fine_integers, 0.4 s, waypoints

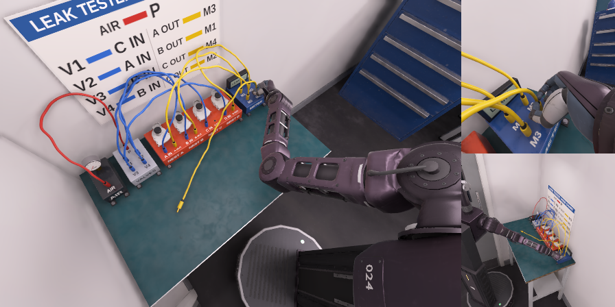R 348 -652 876, 71 -34 -61, -43 -90 0, 1, tips 15 28 91, 16 46 92, 5 36 62, -8 34 55, -18 32 50. Base. Camera 353 -13 1525, 5 -45 -89, -98 -19 4
34793,-65170,87612,25938,-5814,12721,67,1475,2780,9053,1569,4604,9217,532,3609,6201,-794,3358,5494,-1819,3238,4984,0,0,0

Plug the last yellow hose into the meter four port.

34850,-65262,86973,25944,-5811,12719,22,1491,3243,8883,1634,4366,9025,536,3618,5702,-794,3359,5170,-1755,3319,4625,-4,18,1
